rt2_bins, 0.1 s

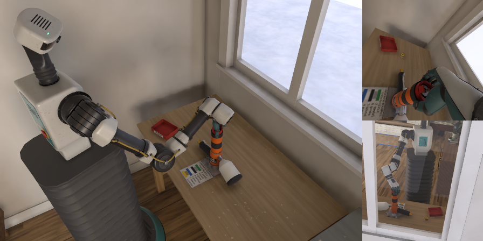R 549 -290 257, 0 -1 -100, 70 71 -1, 49, tips 16 16 124, 21 79 125, 4 80 126, -13 72 122, -28 74 109. Base. Camera -225 -913 1213, 49 56 -66, 72 -69 -5

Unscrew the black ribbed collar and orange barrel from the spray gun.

0 128 128 128 129 128 163 165 128 128 128 128 128 128 128 128 128 128 128 128 128 128 128 128 128 128
